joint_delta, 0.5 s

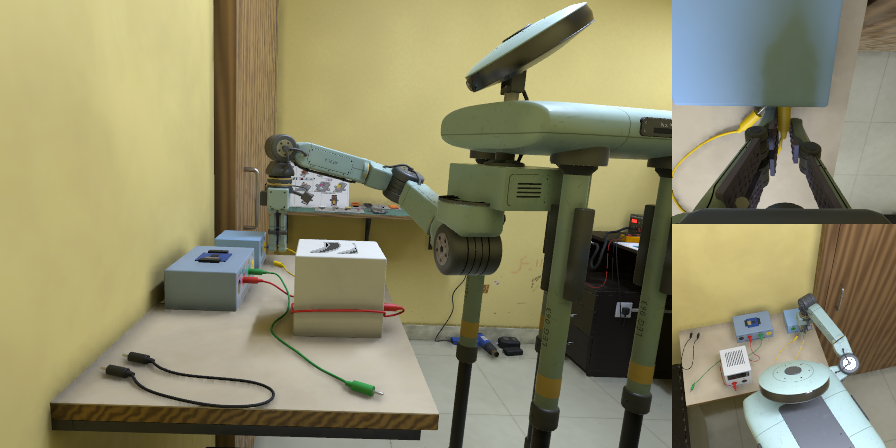R joints 96 105 -74 101 -72 102 -157, 572 -328 50, 1 0 -100, -24 -97 0, 11. Torso joints 592. Base. Camera 747 804 307, -28 -95 -17, -96 27 4

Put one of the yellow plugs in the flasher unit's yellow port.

R484499493482492496495489 B500500500
